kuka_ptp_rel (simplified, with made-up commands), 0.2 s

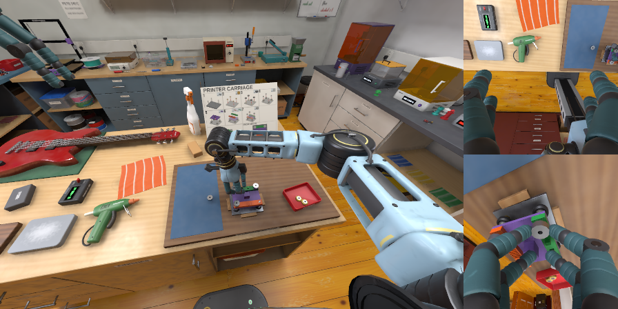R joints 83 21 -93 90 -97 101 -89, 444 -94 952, -11 -27 -96, 93 -37 0, 17, tips 18 -17 131, 19 16 132, -19 14 131, -19 -13 131. L joints 154 30 -139 59 -42 111 -75, 476 304 1351, 0 0 -100, 0 -100 0, 112, tips 19 66 131, 19 -66 131, -19 -66 131, -19 66 131. Torso joints 746. Base. Head -10 45. Camera 134 -13 1449, 69 -12 -71, -17 -98 0

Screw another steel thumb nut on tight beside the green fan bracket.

R: PTP_REL {A1 0.11, A2 -0.20, A3 -0.04, A4 -0.14, A5 0.06, A6 0.28, A7 -0.06}
R: GRIP(0.0)
R: SET_thumb({thumb_x 0.0, thumb_y 24.4, thumb_z -11.5})
R: SET_index({index_x 0.0, index_y -33.0, index_z -20.6})
R: SET_middle({middle_x 0.0, middle_y -32.9, middle_z -19.4})
R: SET_ring({ring_x 0.0, ring_y 32.9, ring_z -19.4})
L: PTP_REL {A1 0.04, A2 0.05, A3 -0.01, A4 0.06, A5 -0.01, A6 -0.01, A7 0.01}
